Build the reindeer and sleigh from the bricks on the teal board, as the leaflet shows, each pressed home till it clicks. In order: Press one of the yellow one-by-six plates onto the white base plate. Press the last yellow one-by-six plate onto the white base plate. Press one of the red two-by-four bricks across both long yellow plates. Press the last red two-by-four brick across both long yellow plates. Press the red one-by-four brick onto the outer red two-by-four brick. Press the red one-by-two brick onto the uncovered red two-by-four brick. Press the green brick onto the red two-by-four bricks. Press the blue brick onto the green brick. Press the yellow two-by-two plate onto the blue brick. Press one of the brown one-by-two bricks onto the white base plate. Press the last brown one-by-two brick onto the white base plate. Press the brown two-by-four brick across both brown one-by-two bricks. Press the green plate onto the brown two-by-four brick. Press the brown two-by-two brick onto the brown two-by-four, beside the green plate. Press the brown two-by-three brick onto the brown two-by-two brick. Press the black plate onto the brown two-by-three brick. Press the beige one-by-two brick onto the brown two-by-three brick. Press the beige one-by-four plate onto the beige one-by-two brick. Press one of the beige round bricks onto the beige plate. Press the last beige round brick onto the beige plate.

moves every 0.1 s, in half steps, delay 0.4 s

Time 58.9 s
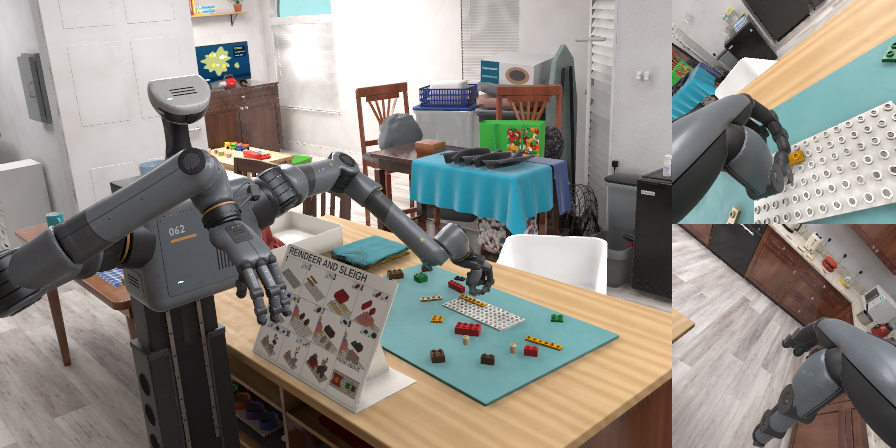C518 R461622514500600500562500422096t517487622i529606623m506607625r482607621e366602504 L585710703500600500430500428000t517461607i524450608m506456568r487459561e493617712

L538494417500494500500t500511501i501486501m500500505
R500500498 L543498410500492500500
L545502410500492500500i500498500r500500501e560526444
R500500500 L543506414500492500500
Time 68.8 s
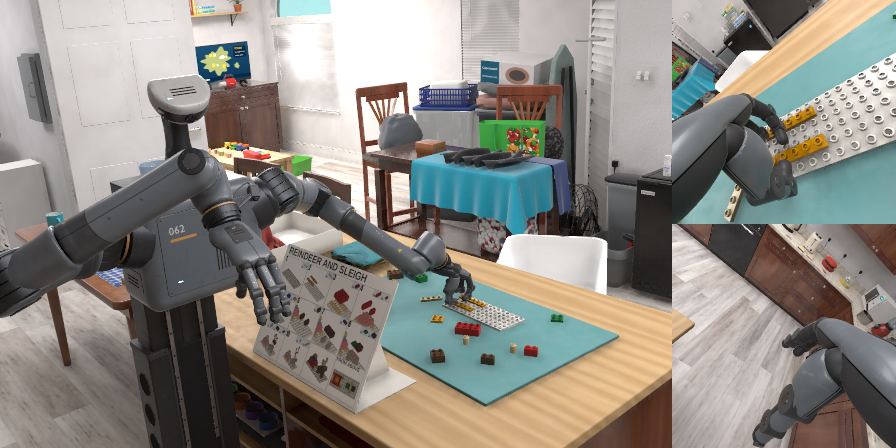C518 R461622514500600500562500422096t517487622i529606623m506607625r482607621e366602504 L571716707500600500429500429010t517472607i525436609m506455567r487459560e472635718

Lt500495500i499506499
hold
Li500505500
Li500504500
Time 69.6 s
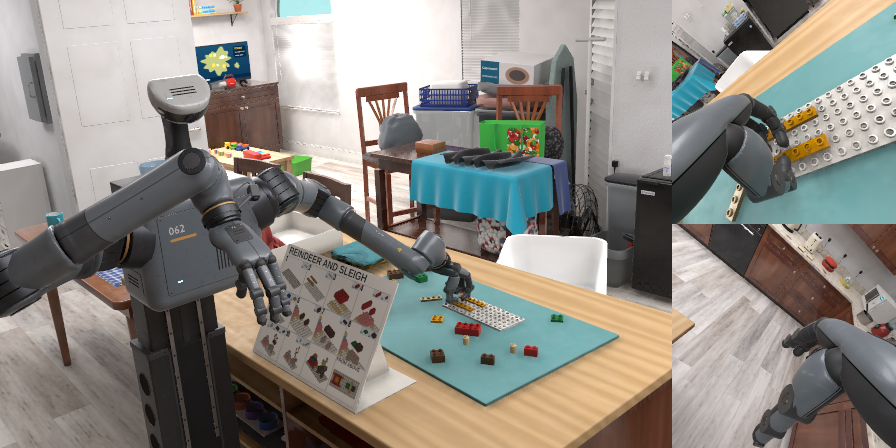C518 R461622514500600500562500422096t517487622i529606623m506607625r482607621e366602504 L571716707500600500429500429002t517467607i525442609m506456575r487459567e472635718

Lt500496500
Lt500496500
Lt500496500
Lt500499499i500502499
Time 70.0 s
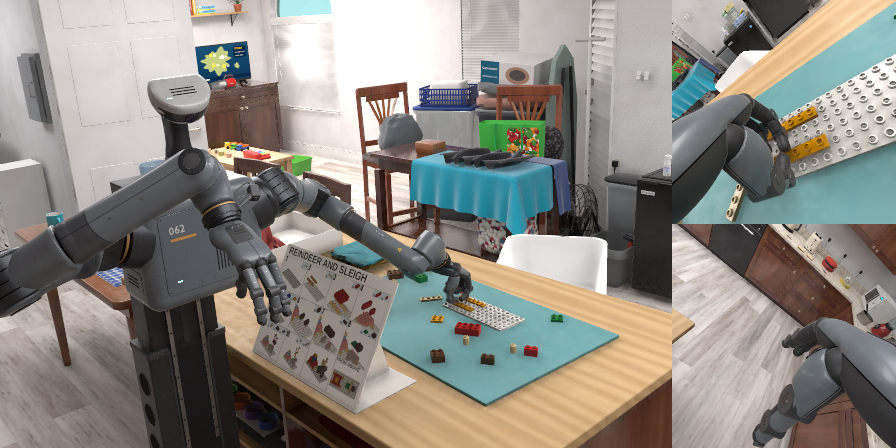C518 R461622514500600500562500422096t517487622i529606623m506607625r482607621e366602504 L571716707500600500429500429000t517464607i524449609m506456575r487459567e472635718

L500502500t501498498i500503498m500500498r500500498
L500506500m500500497r500500497
L498514500m500500497r500500497
L498520500i500502499m500500497r500500497
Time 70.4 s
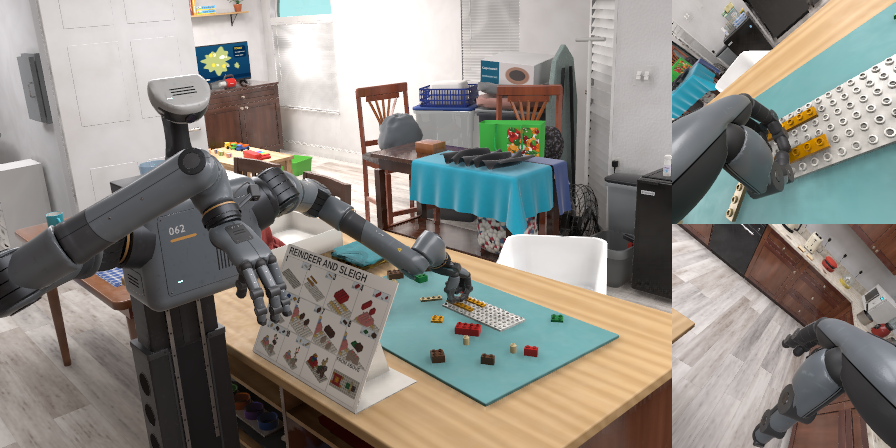C518 R461622514500600500562500422096t517487622i529606623m506607625r482607621e366602504 L571716707500600500429500429000t517461608i524449609m506456575r487459567e472635718

L498526500t501497499i500503499
L498536500t501494499i500505498m500500497r500499498
L498540500t501493498i499507497m500500497r500500497
L498542500m500500497r500500497
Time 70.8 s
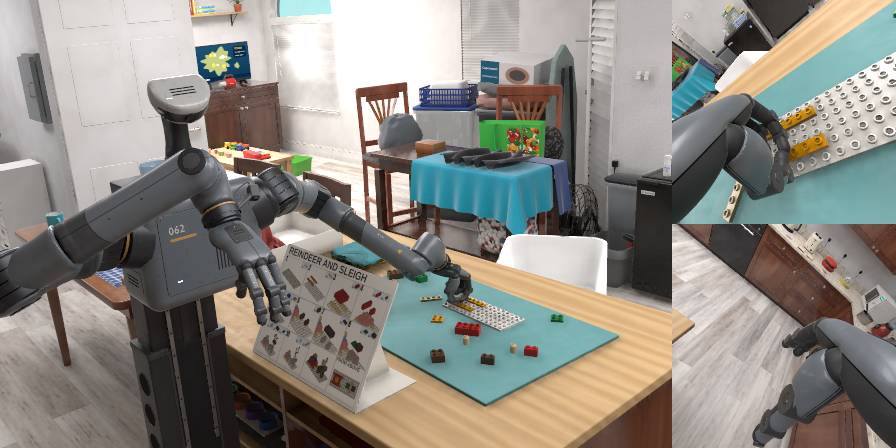C518 R460622514500600500562500422096t517487622i529606623m506607625r482607621e366602504 L571717707500600500429500429000t517461606i524450607m506456571r487459563e473636717

R510500503 L498544500m500500497r500499497
L498540500m500500497r500499498
L498526500r500499498
L498510500
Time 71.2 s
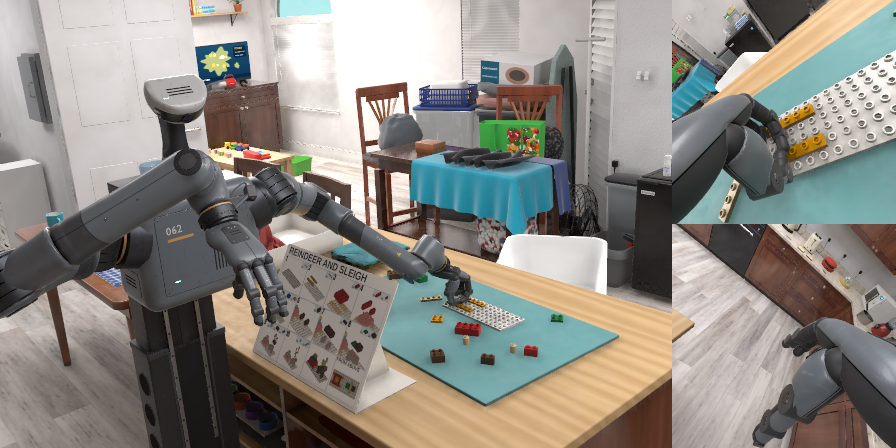C518 R459622513501600501562500422096t517487622i529606623m506607625r482607621e366602504 L571718706502600500429501429000t517460605i524450606m506456568r487459560e473638716

L498500500m500499499r500499499
L498492500
L498492500m500499499
R498500500 L498494502e504490502
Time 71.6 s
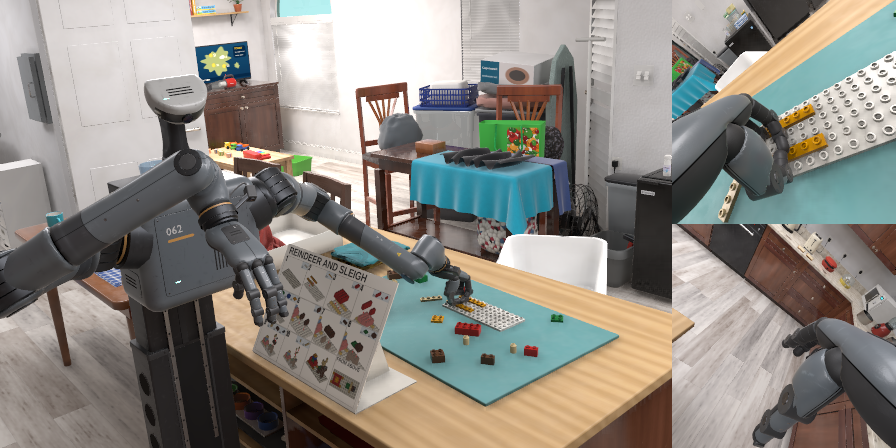C518 R460622514500600500562500422096t517487622i529606623m506607625r482607621e365602504 L571718706501600499430500429000t517460605i524451607m506456565r487458557e473637717

hold
hold
hold
hold
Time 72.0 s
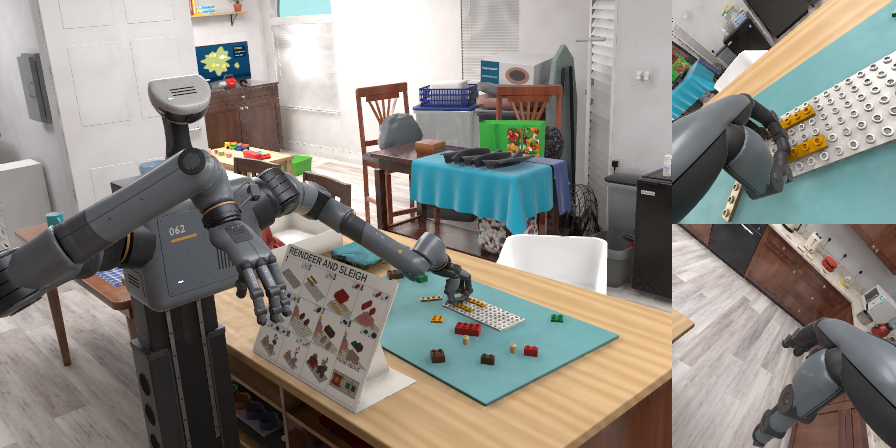C518 R461622514500600500562500422096t517487622i529606623m506607625r482607621e365602504 L571717706500600500429500429000t516460606i524451608m506455564r486457557e472637717

Li500506497m500500499
L498494498500502500500t501500500i500501500m500499498r500499499
L499482494500508500500i500500499m500500501r500501501e486508501
L499472488500514500500i500500499m500501504r500501503e476512502
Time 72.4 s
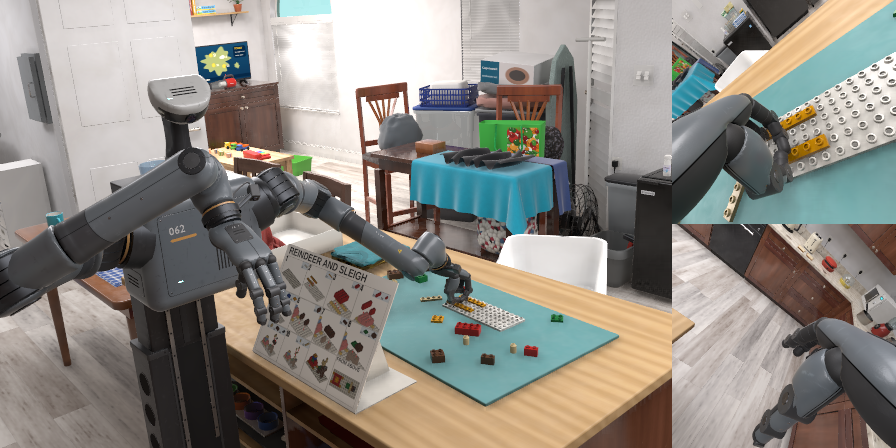C518 R461622514500600500562500422096t517487622i529606623m506607625r482607621e365602504 L571717707500600500429499429000t516460606i524451608m506455564r486457557e473635717

L500468478500524500500m500501505r500502503e476510502
L499472474500528500500r500501503e478508502
L500484482500516498500m500500502
hold
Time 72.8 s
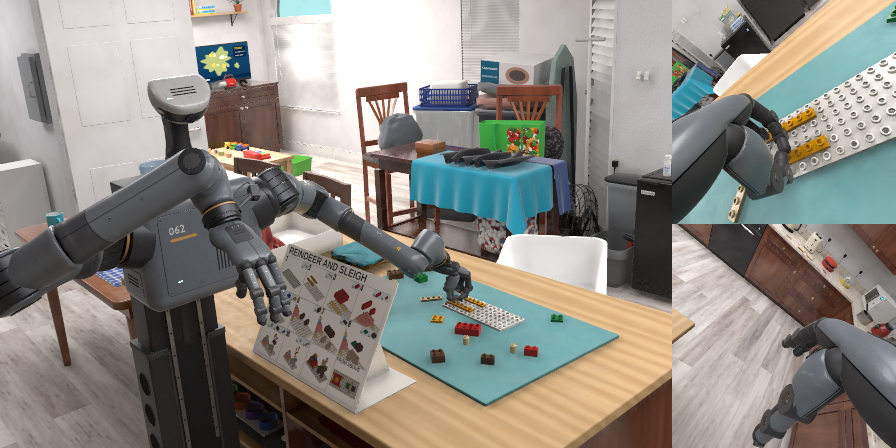C518 R461622514500600500562500422096t517487622i529606623m506607625r482607621e366602504 L571713705500600500425500433000t517461607i524450608m506455564r487458558e470637718

L502500498
hold
hold
hold
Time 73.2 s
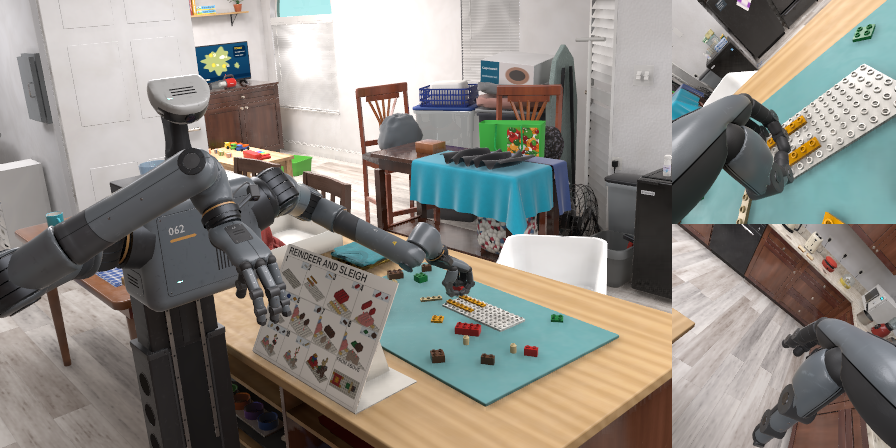C518 R461622514500600500562500422096t517487622i529606623m506607625r482607621e366602504 L571709701500600500418500443000t517461607i524450608m506456568r487459560e467638718

L498500500t500501501i500499501m500501502
Lt500509510i501484514m500503515r500500501
Lt498528517i503465519m500484543r500501503
Lt500545513i504453511m500450551r500501505
Lt501540504i504462500m500439536r500501505
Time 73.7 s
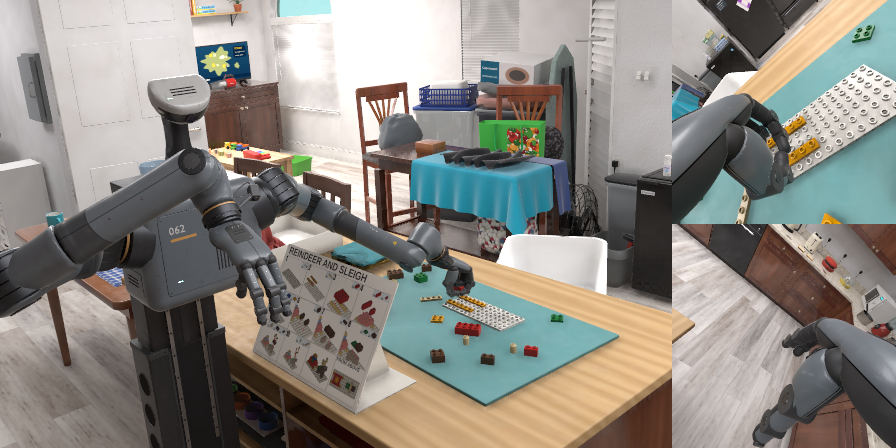C518 R461622514500600500562500422096t517487622i529606623m506607625r482607621e366602504 L571709701501600500418500443000t517461607i524449608m506456569r487459560e467638718

Lt502522498m500454512
Lt501510497
Lt500504499m500493499
hold
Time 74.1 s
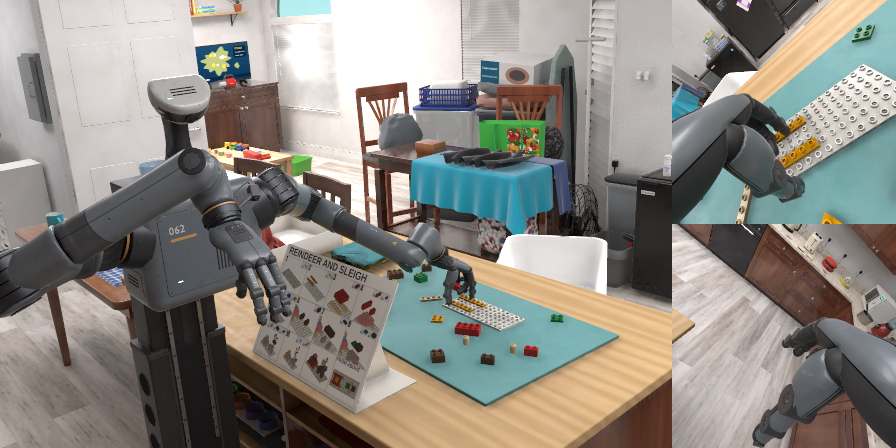C518 R461622514500600500562500422096t517487622i529606623m506607625r482607621e366602504 L571710701500600500418500443079t516503624i528401625m506414624r487460565e467638718

L500496498500504502500t500489502i500504501m500504500
L501484488500514502500i499509501m500511500e492506499
L500476476500524502500m500512500e484512498
L497478466500532500500t500496500i500505500m500505500e484512498
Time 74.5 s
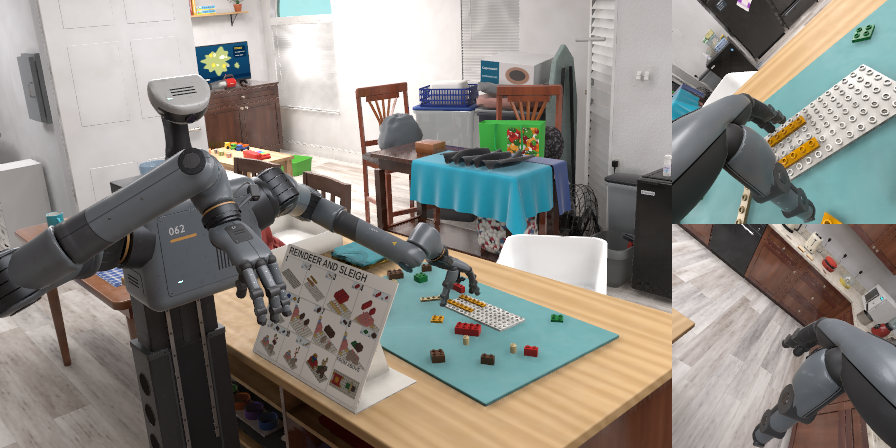C518 R461622514500600500562500422096t517487622i529606623m506607625r482607621e366602504 L571709701501600500418500443096t517513622i529394623m506394625r487460567e467638718

L498482460500536500500t500501500i500501500e486512497
L500488458500536500500t500495500i500503500m500502500r500500499e490514495
L500492456500534500500t500501500i500501500m500501500r500499500e495516493
L500494454500534500500t500495500i500503500m500503500r500500499e497516494
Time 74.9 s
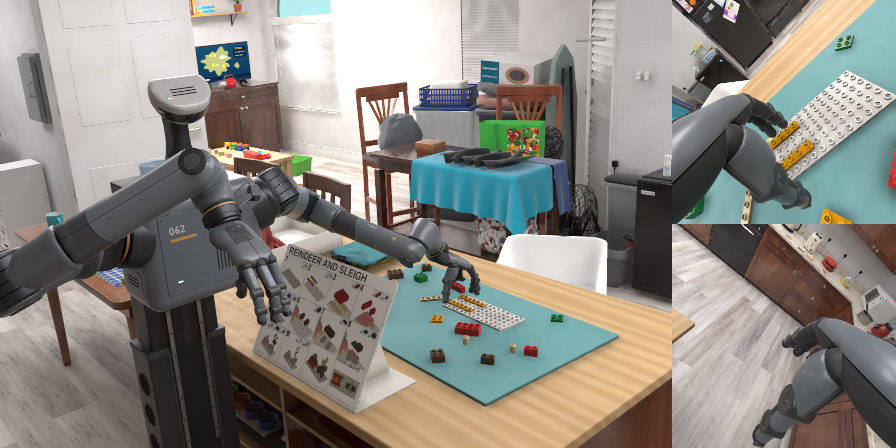C518 R461622514500600500562500422096t517487622i529606623m506607625r482607621e366602504 L571705696500600500409500458080t517501624i528403625m506405625r487460567e464639718

L500496456500536500500t500501500i500501500m500501500r500500501e500510496
L500498454500536500500e506502499
L498500454500536500500m500499500e506506497
L500502456500536500500e509506495
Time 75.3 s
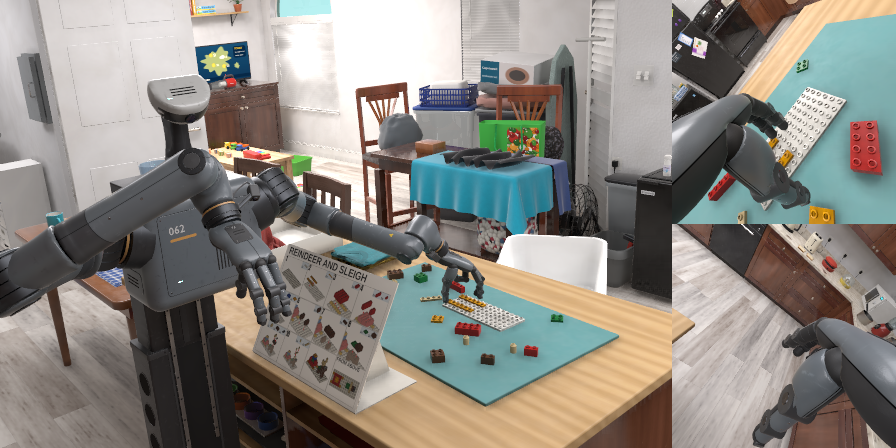C518 R461622514500600500562500422096t517487622i529606623m506607625r482607621e366602504 L571703687500600501401500484077t517500624i528406625m506406625r487459566e463643716

L500506458498534502500e514496499
L500510456498534502500e522484504
L500516462500532500500
L501520474500526500500
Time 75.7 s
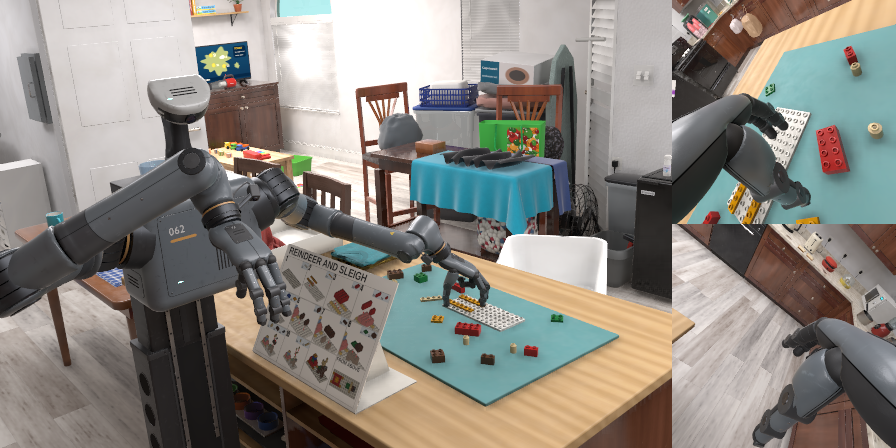C518 R461622514500600500562500422096t517487622i529606623m506607625r482607621e366602504 L571703678500600501400500509077t517500624i528406625m506406625r487460567e464643716

L500518484500518500500
hold
hold
hold
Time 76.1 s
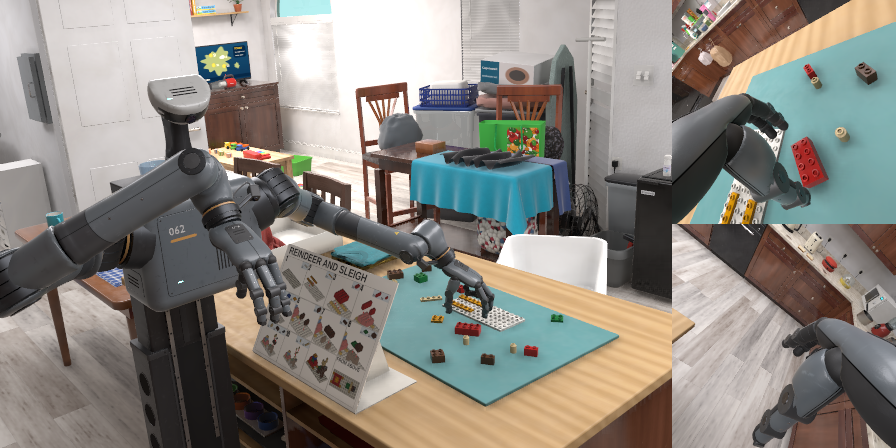C518 R461622514500600500562500422096t517487622i529606623m506607625r482607621e366602504 L571707668500600501407499536077t517500624i528406625m506406625r487460567e469641716

hold
L500518498498502500500
L498534498
L498536498498500500500
L500530500
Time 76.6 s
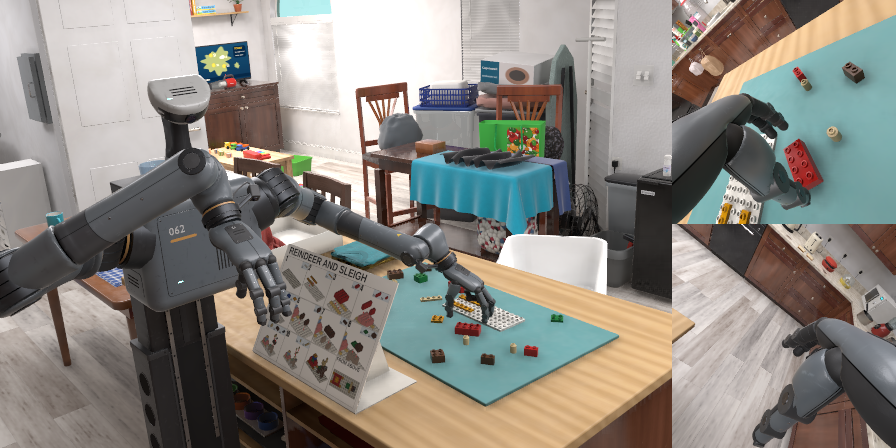C518 R461622514500600500562500422096t517487622i529606623m506607625r482607621e366602504 L571708668500600501408500539077t517500624i528406625m506406625r487460567e470640716

L498518500
hold
hold
hold
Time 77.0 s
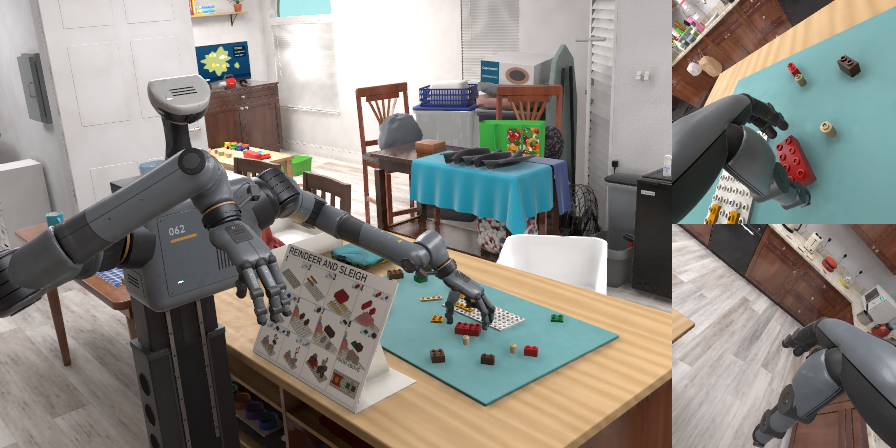C518 R461622514500600500562500422096t517487622i529606623m506607625r482607621e366602504 L571713667500600500408500540077t517500624i528406625m506406625r487460567e470643715

Le509480507
L502498500e523454514
Le533438515
Le537434512
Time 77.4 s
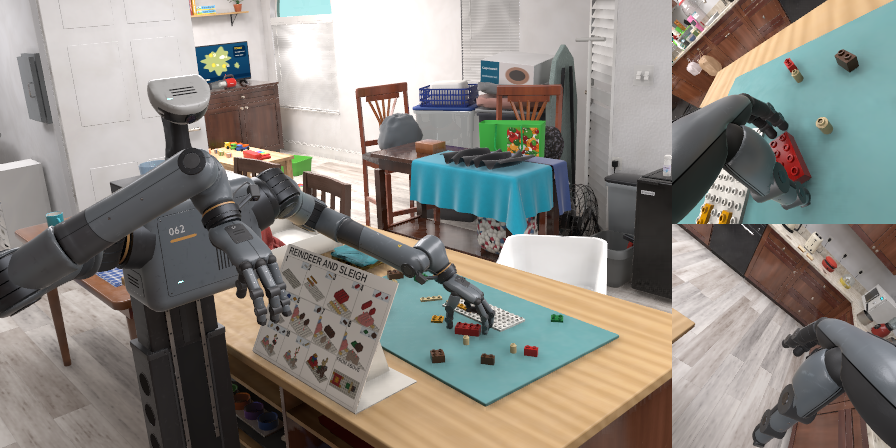C518 R461622514500600500562500422096t517487622i529606623m506607625r482607621e366602504 L570715667500600499408500539077t517500624i528406625m506406625r487460567e470644714

Le533438507
Le532444503
Le522462500
hold
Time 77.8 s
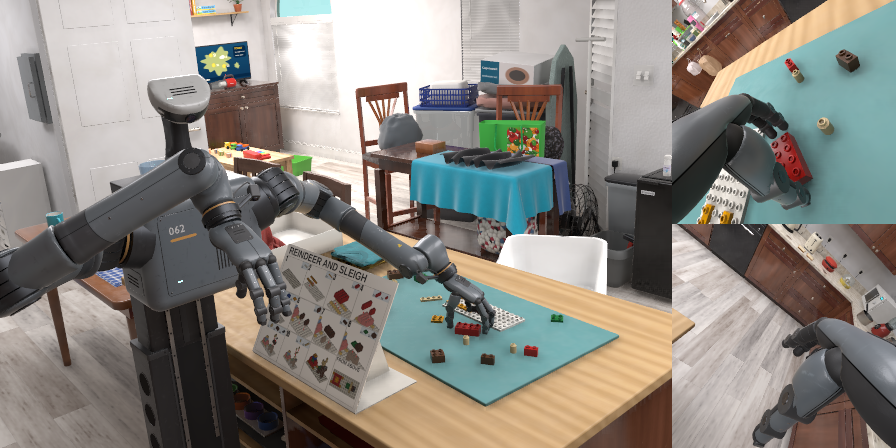C518 R461622514500600500562500422096t517487622i529606623m506607625r482607621e366602504 L571715667500600500408500539078t517500624i528406625m506406625r487460567e474636717

hold
L500500500
hold
L500500500500502500500i500502500m500502500
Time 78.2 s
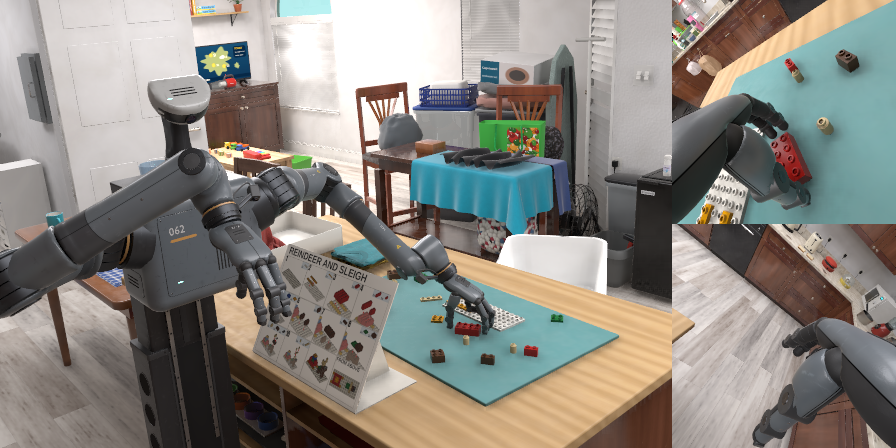C518 R461622514500600500562500422096t517487622i529606623m506607625r482607621e366602504 L570715667500600500408500539078t517500624i528406625m506406625r487460567e481624718

Lt500496500i499505500m500505500
Li499505500
Li499505500m500505500
Lt500497500i499505500m500505500
Lt500497500i499505500m500505500
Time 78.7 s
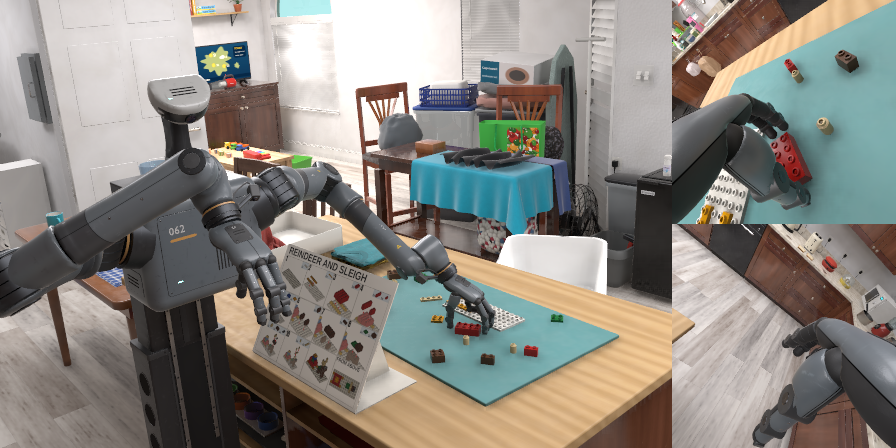C518 R461622514500600500562500422096t517487622i529606623m506607625r482607621e366602504 L571715667500600499408500540076t517500624i528408625m506407625r487460567e481624718

Lt500497500i500505500m500505500
Lt500497500i500505500m500505500
L500498500t500501500i500501500m500505500
L500488502500498500500t500492500i500503500m500503499r500500499
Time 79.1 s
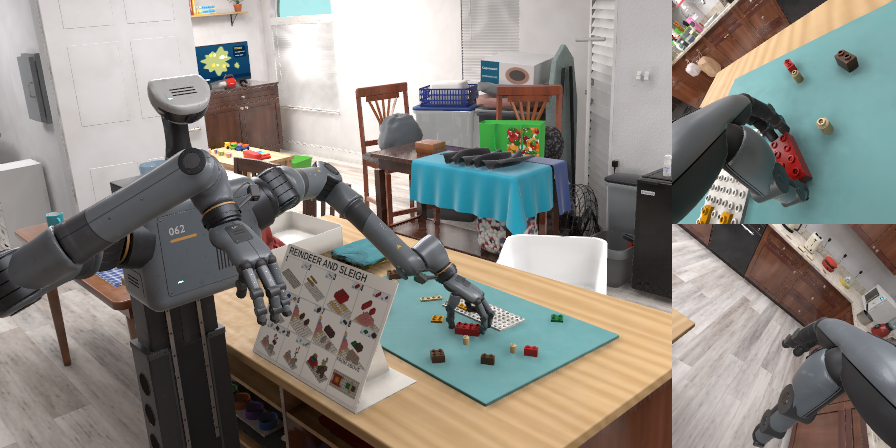C518 R461622514500600500562500422096t517487622i529606623m506607625r482607621e366602504 L570716667500600499408500540064t517495624i527415625m506415625r487460567e481624718

L501478506500494500500t501480499i499508499m500507498r500500497e487500505
L502472522500482500500t501469496i499514498m500512497e465522509
L502472540502472500500r500500497e449546507
L503476551502466500500t502469495i499516498m500515497r500500497e446560501
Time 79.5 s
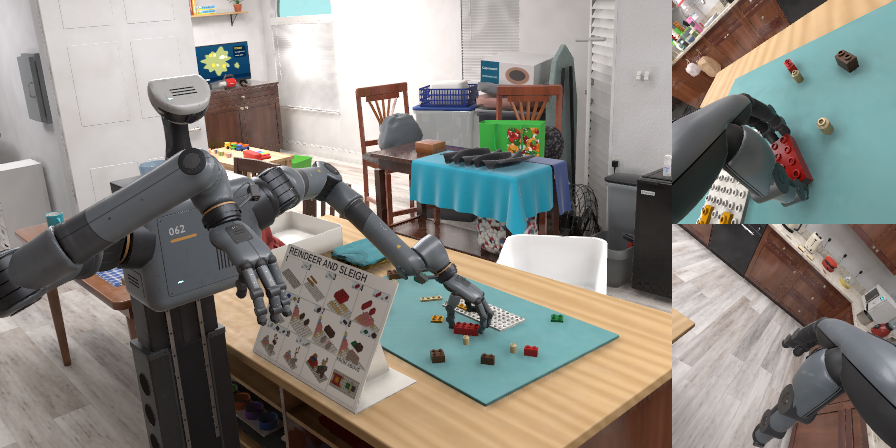C518 R461622514500600500562500422096t517487622i529606623m506607625r482607621e366602504 L571714667500600499408500540061t517495624i527418625m506418625r487460567e480623718

L505482555500464500500r500500497e450564493
L505486555500464500500t503470496r500500497e457562488
L505490555500466500500e471544489
L507492555502466500500r500500497e483524492
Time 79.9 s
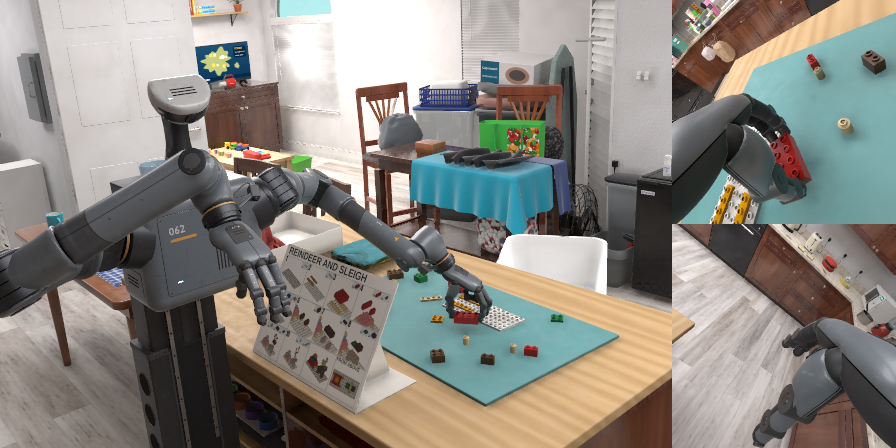C518 R461622514500600500562500422096t517487622i529606623m506607625r482607621e366602504 L571709674500600500403500525058t516492624i527418624m506418624r487460563e474628719

L507494557502464500500e490516495
L505496557500464500500
L505496557500466500500t504470495r500499499
L505498557502466500500
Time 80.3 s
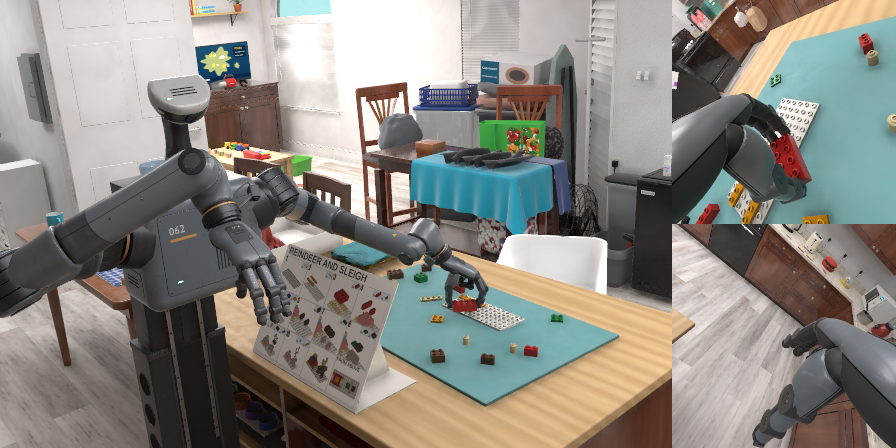C518 R461622514500600500562500422096t517487622i529606623m506607625r482607621e366602504 L572706686500600499400500498058t516492624i527418624m506418624r487460560e465640717

L505502555502464498500
L505508555502466498500r500499499
L505512551500468500500
L505518535500476500500
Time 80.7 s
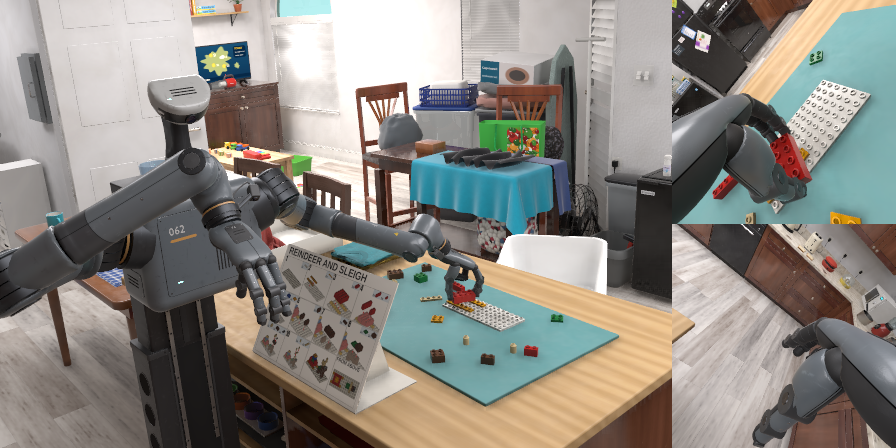C518 R461622514500600500562500422096t517487622i529606623m506607625r482607621e366602504 L573705698499600499404499471058t517492624i527418624m506418624r487459558e463644716

L502522518502486500500
L499514506502494500500
hold
hold
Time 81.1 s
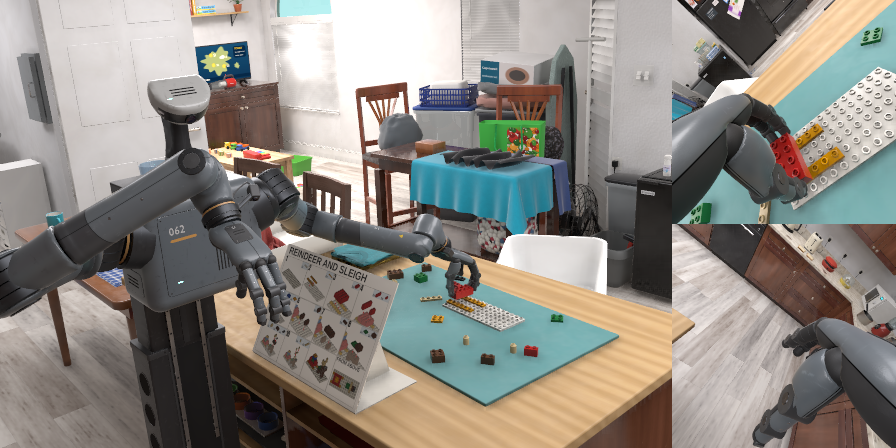C518 R461622514500600500562500422096t517487622i529606623m506607625r482607621e366602504 L575708711500600499415500447057t517492623i527418624m506418624r487458557e464649713

hold
L500500500
Le505478511
Le512452523
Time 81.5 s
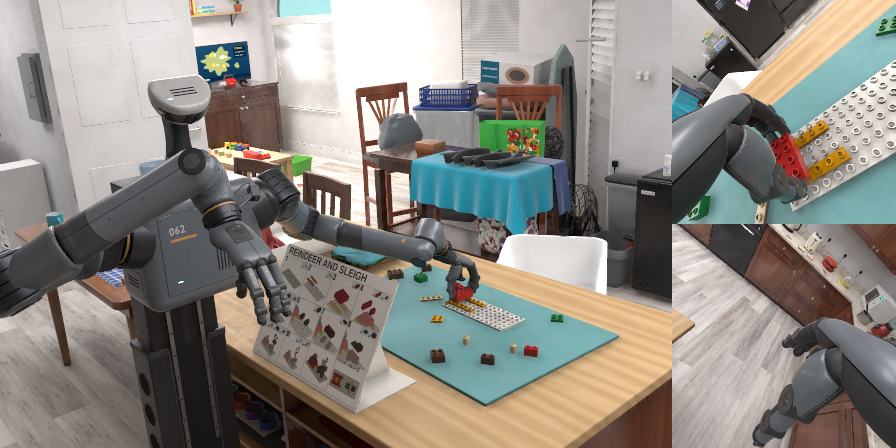C518 R461622514500600500562500422096t517487622i529606623m506607625r482607621e366602504 L575710711500600500417500444057t517492623i527418624m506418624r487458557e465650712

L500498500e516444526
L500498500e514456517
Le507476509
hold
hold
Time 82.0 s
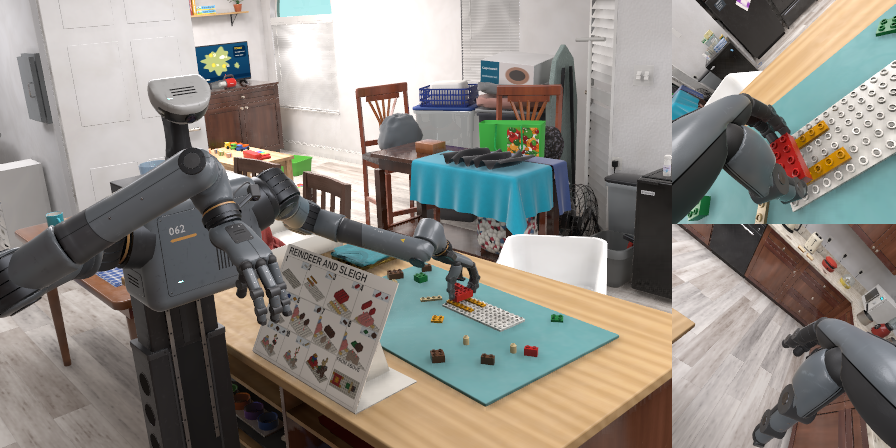C518 R461622514500600500562500422096t517487622i529606623m506607625r482607621e366602504 L575710711500600500417500444057t517492623i527418624m506418624r487458557e467642716

hold
L502502500
L504506500
L504506500
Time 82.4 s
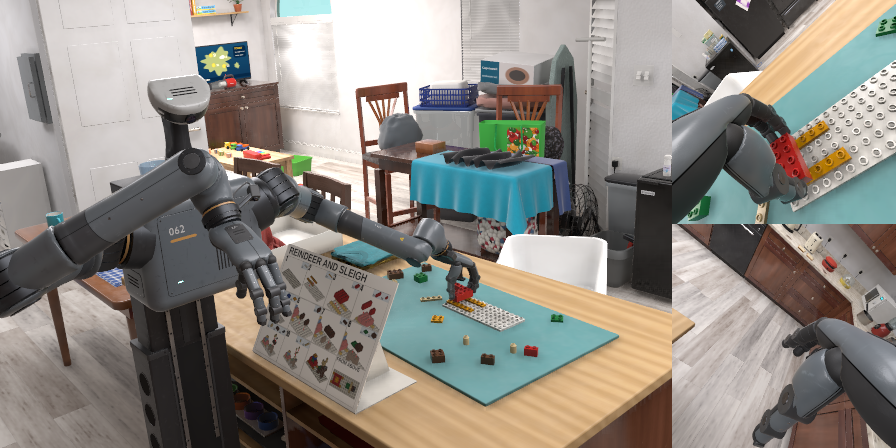C518 R461622514500600500562500422096t517487622i529606623m506607625r482607621e366602504 L575710711500600500417500444057t517492623i527418624m506418624r487458557e468639717

L502504500
L500504500
L500506500
L500510502
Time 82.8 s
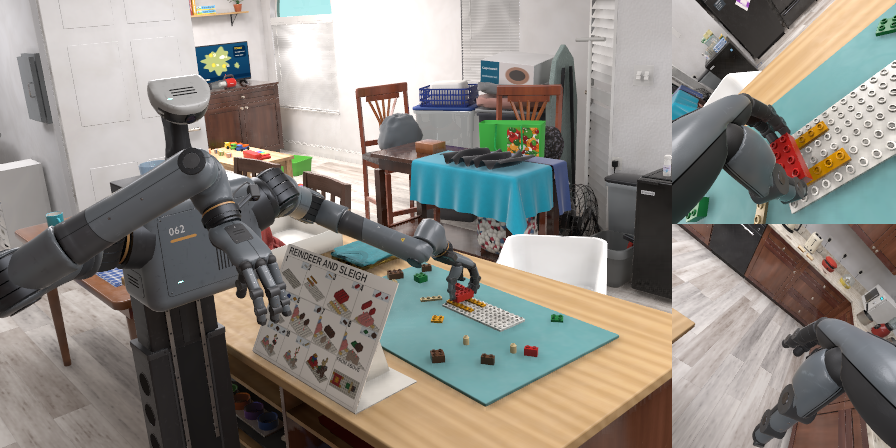C518 R461622514500600500562500422096t517487622i529606623m506607625r482607621e366602504 L575711711500600500417500444057t517492623i527418624m506418624r487458557e468639717

L498514502
L498518502
L500524502
L500524500
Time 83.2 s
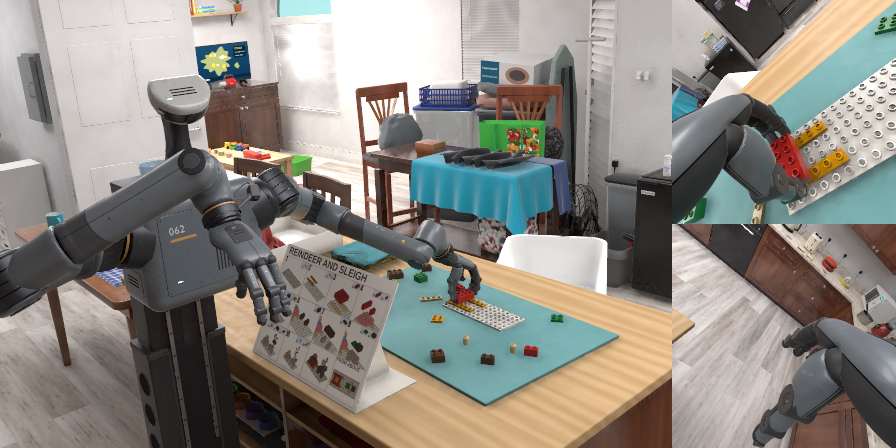C518 R461622514500600500562500422096t517487622i529606623m506607625r482607621e366602504 L576712711500600500417500444058t517493623i527419624m506419624r487458557e468640717

L500524500
L500526500
R506500501 L500524498t502469496r500499500
L500518498
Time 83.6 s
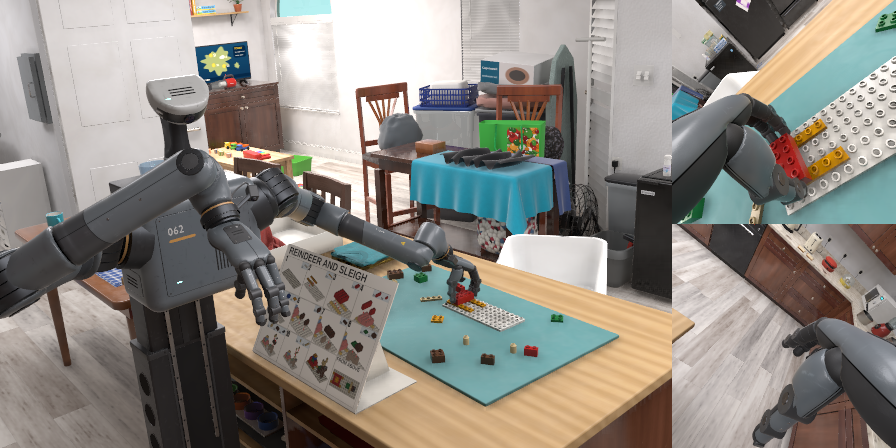C518 R460622514500600501562500422096t517487622i529606623m506607625r482607621e366602504 L576713712500600500417501444058t517493623i527419624m506419624r487458557e469641716

L500510500
L500504500
L500500498
L500498498
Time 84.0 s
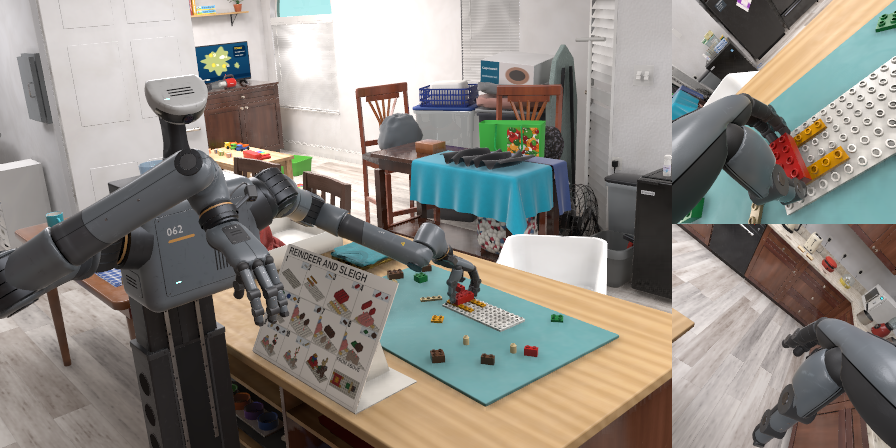C518 R460622513500600501562500422096t517487622i529606623m506607625r482607621e366602504 L575713711501600500417501444057t516493623i527419624m506419624r486457557e469642716

hold
hold
R500500500 L498500502
Lt501476498i499511499m500511498
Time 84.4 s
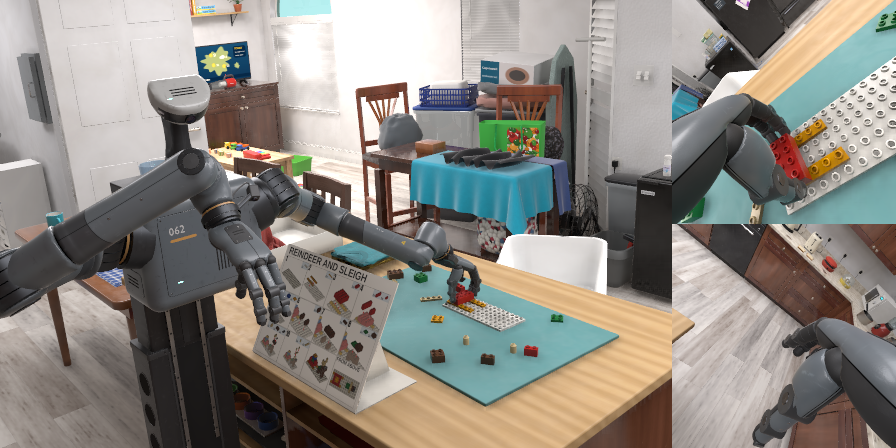C518 R461622514500600500562500422096t517487622i529606623m506607625r482607621e365602504 L576713711500600500417500444058t516493623i527419624m506419624r486457557e468641716

Lt500492500i500504500m500504500
Lt500501500i500499500m500499500
Lt500501500i500499500m500499500
Lt500501500i500498500m500498500
Lt500502500i500498500m500498500
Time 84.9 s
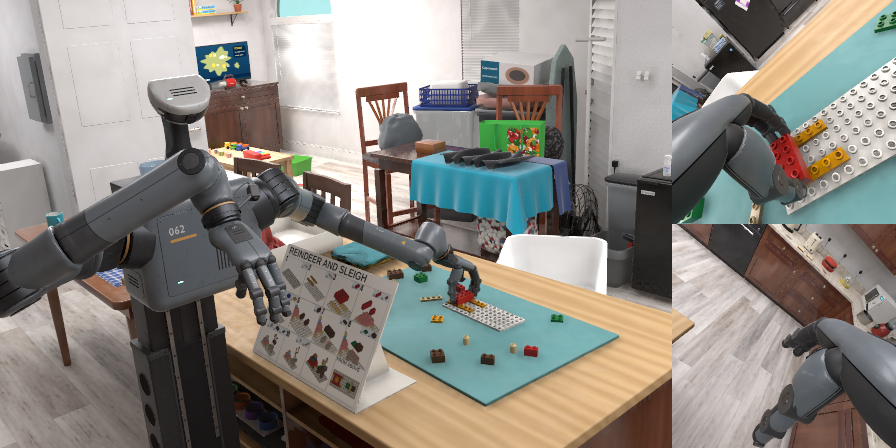C518 R461622514500600500562500422096t517487622i529606623m506607625r482607621e365602504 L576713711500600500417500444059t516494623i527419624m506418625r486457557e468641716

Lt500504500i501494500m500494500r500501501
Lt500504500i501493500m500493500r500501505
Lt500501500r500503507
Lr500502507
Lr500501505
L500498500
L500496500t500499500
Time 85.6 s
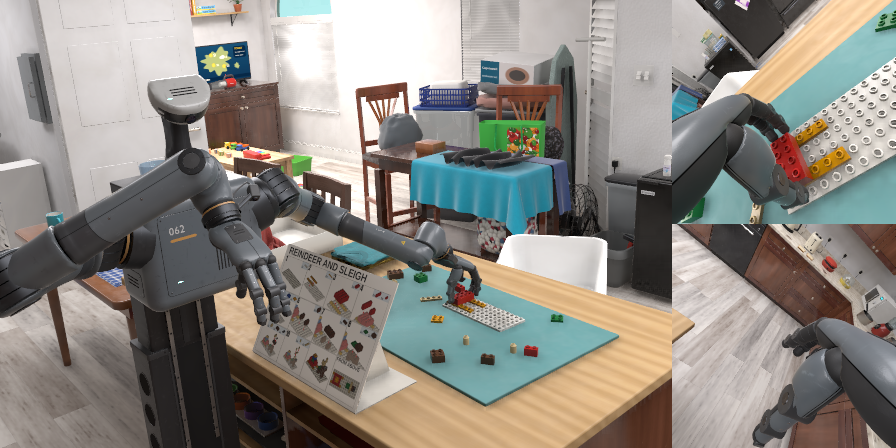C518 R461622514500600500562500422096t517487622i529606623m506607625r482607621e366602504 L575713712500600500417500444071t516499623i527412625m506412625r487458558e468641716

L500484498
L500468498e494494503
L500456500e490506499
L500452500e486512497
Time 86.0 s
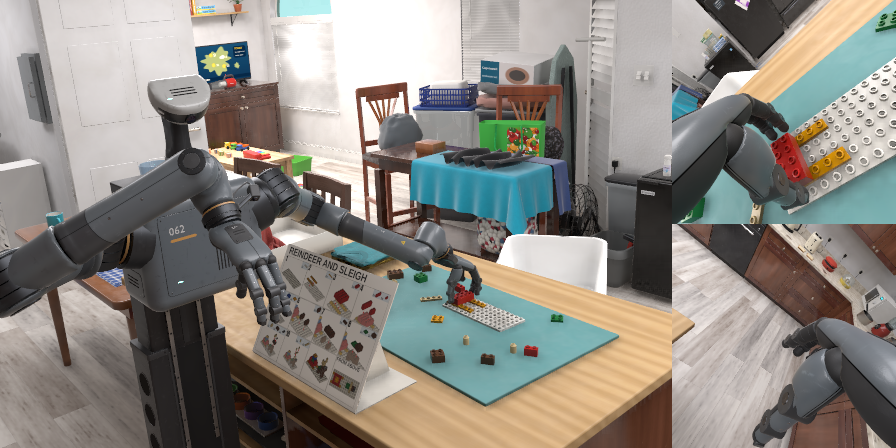C518 R461622514500600500562500422096t517487622i529606623m506607625r482607621e366602504 L575712712500600500417500444073t516498623i528409624m506409625r487460566e468641716

L500462500e490512497
L500474500e494510497
L500488500
hold
